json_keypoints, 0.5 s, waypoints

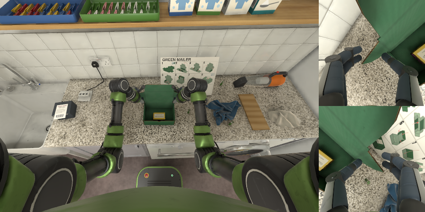R 600 -125 180, 61 8 -79, 65 -61 44, 45, tips 0 -32 145, 12 31 147, -12 31 147. L 600 134 179, 61 -9 -78, -65 -62 -44, 45, tips 0 32 145, 12 -31 147, -12 -31 147. Base. Head 0 60. Camera 101 0 895, 50 0 -87, 0 -100 0
{"right": {"points": [526.0, -135.1, 274.4, 578.1, -104.9, 165.6, 620.9, -145.0, 194.7], "thumb": [0.0, -31.7, 145.0], "index": [11.5, 30.7, 146.5], "middle": [-11.5, 31.2, 147.0]}, "left": {"points": [526.5, 144.7, 273.3, 579.0, 113.5, 165.0, 621.6, 153.9, 193.7], "thumb": [0.0, 31.6, 145.0], "index": [11.5, -30.7, 146.6], "middle": [-11.5, -31.0, 146.9]}, "base": [0.0, 0.0, 0.000], "head": [-0.001, 1.046]}

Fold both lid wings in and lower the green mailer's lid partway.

{"right": {"points": [523.9, -141.3, 276.2, 578.7, -115.5, 170.0, 609.4, -145.8, 188.9], "thumb": [0.0, -22.2, 145.8], "index": [11.5, 21.4, 146.5], "middle": [-11.5, 20.1, 146.9]}, "left": {"points": [525.3, 142.8, 277.0, 580.0, 116.8, 170.7, 611.1, 147.3, 189.9], "thumb": [0.0, 22.1, 145.8], "index": [11.5, -21.4, 146.6], "middle": [-11.5, -20.6, 146.8]}, "base": [0.0, 0.5, 0.000], "head": [-0.012, 1.045]}
